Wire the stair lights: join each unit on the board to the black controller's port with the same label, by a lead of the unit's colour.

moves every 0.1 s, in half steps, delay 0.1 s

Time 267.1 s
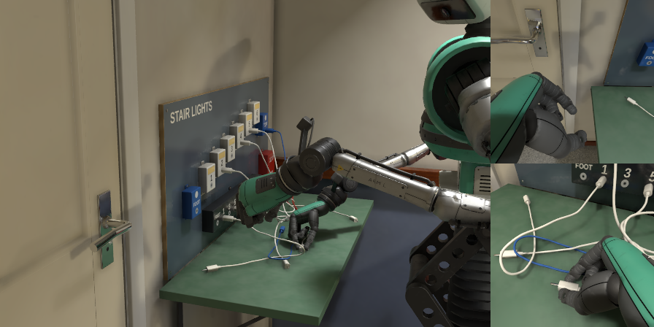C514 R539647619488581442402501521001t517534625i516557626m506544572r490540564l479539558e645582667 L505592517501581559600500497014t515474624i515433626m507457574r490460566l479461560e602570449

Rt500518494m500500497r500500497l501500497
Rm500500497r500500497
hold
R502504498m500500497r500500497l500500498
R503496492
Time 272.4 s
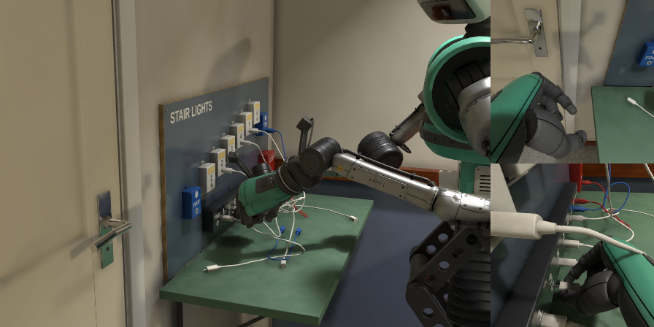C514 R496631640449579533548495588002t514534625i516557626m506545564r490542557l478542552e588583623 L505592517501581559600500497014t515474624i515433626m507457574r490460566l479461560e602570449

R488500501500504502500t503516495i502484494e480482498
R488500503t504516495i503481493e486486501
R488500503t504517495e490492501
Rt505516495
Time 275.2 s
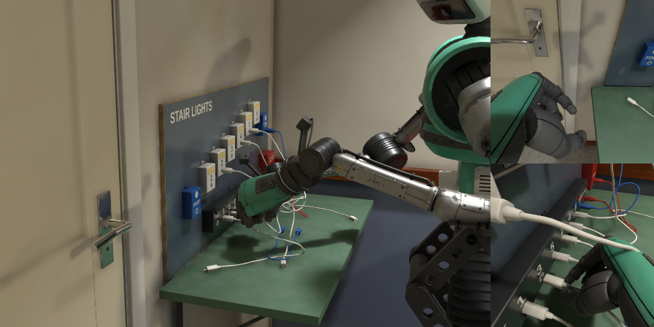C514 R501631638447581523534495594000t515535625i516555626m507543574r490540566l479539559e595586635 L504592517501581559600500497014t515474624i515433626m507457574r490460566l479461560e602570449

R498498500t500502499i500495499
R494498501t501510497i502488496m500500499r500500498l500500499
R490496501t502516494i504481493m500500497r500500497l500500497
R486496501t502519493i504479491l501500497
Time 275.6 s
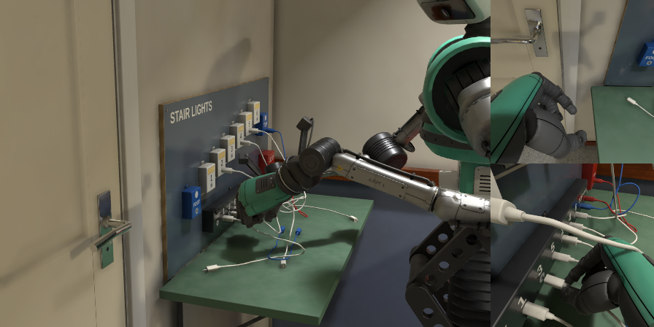C514 R501631638447582523534495594000t515537624i520553626m507543573r490540564l479539558e595586634 L505592517501581559600500497014t515474624i515433626m507457574r490460566l479461560e602570449

R482494500m500500497r500500497
R476496500t499514495i495486494m500500497r500500497l501501498
R478498500t503515495i501484493m500500497l500500498
R478498500t504516495i503482493m500500497r500500497l500500498
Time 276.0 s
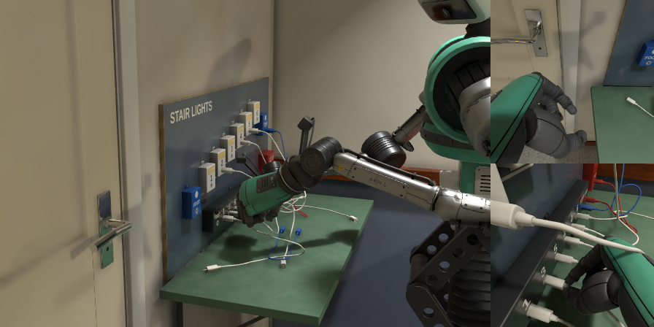C514 R499631638447582524534495594000t513538624i516554626m507543569r491540561l479540555e593585633 L505592517501581559600500497014t515474624i515433626m507457574r490460566l479461560e602570449

R478498500t504516494i504480492m500500497l500500498
Rt504516494i503478491m500500497r499501498l500501498
Rt503517493i502476490m500500497r499501498l500501498
hold
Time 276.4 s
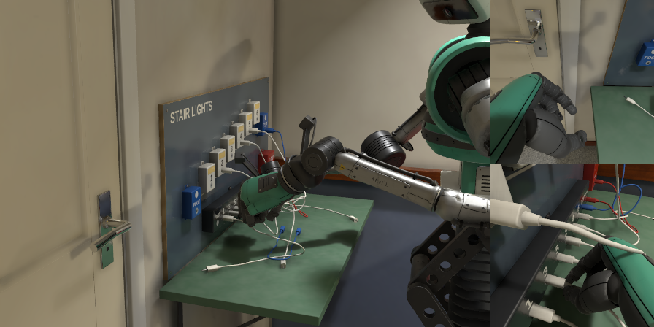C514 R498631638448582524535495594000t512540623i516556627m507543565r490540558l479540553e592585633 L505592517501581559600501497014t515474624i515433626m507457574r490460566l479461560e602570449

hold
Rm500501499r500501499l500501499
R480498502t504515495i504477491
R480498504t504513496i504479492m500501499r500501499
R482500504m500501499r500501499l500501499
hold
R484500502t504513496i503480493r500502499
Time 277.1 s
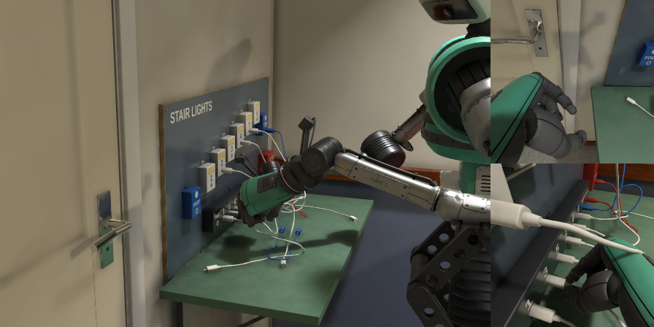C514 R498631638448582524535495594000t512539624i516555627m507545563r490542556l478542551e593585633 L505592517501581559600501497014t515474624i515433626m507457574r490460566l479461560e602570449

R492500503t504512496i503481493
R500500502
R500498502
R506500499
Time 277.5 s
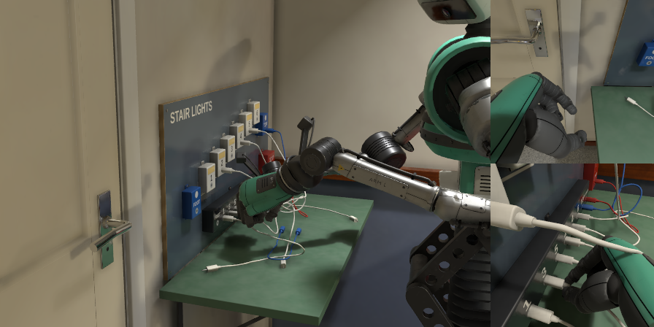C514 R499631639447581523534495594000t513538624i516554626m507545562r490543556l478542551e594586634 L504592517501581559600500498014t515474624i515433626m507457574r490460566l479461560e602570449

R506500499
hold
hold
hold
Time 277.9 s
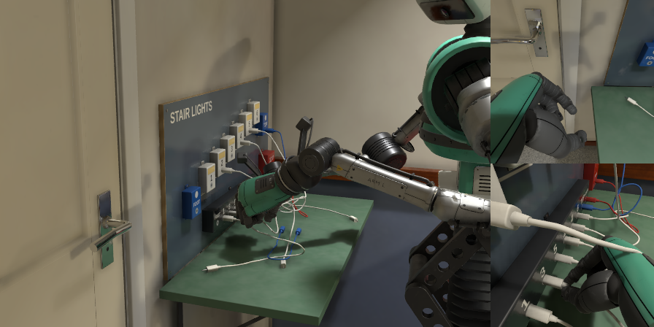C514 R499631638446581523534495594000t514538624i516553626m507545562r490543556l478542551e595586634 L504592517501581559600500497014t515474624i515433626m507457574r490460566l479461560e602570449

R504498500t502513495i503484494
R504496500t501506497i501493497m500499504r500499502l500499501
Rt501495500i499507500m500499508r500498506l501498505
R502494500t500490500i497516500m499500508r500497509l501497507
R502492500t500489500i498515499m499500506l501498507
R502492498t500493500i499509499m500500502r500499505
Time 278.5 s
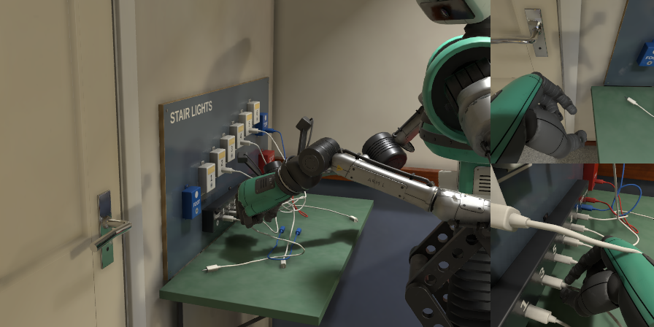C514 R500630639447581523534495594008t515531624i515563626m506544571r490540563l479539556e595586635 L504592517501581559600500497014t515474624i515433626m507457574r490460566l479461560e602570449

R503486494i500502500m500500502
R501480488m500500502l500500501
R499476472498496500500
R498476456498494500500
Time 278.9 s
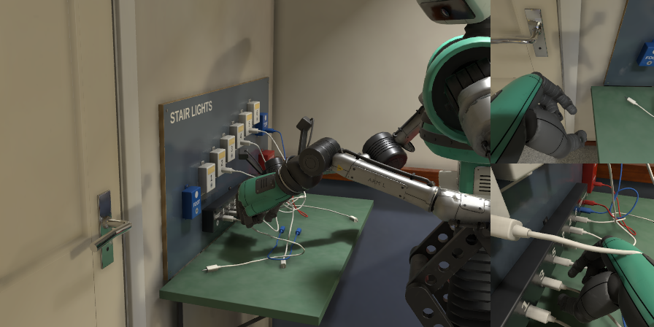C514 R500627637447581523533496594015t515526624i515568626m506544573r490540566l479539559e595586634 L504592517501581559600500497014t515474624i515433626m507457574r490460566l479461560e602570449

R497482445498494502500e489496485
R495488443496494502500
R495490443496492502500
R499490446496490500500
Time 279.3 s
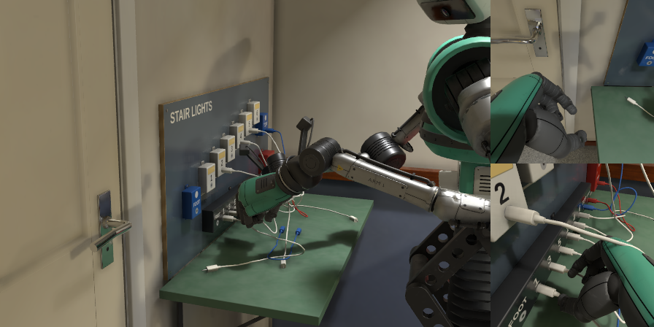C514 R499624625445581518529498596015t515526624i515568626m506544574r490540566l479539560e593586630 L504592517501581559600500497014t515474624i515433626m507457574r490460566l479461560e602570449

R519474448494476501500
R542452456492460501500 L502502504
R561424476492446501500e558510588 L508512525500502500500
R567400494490436501500e562494608 L515526552500506500500
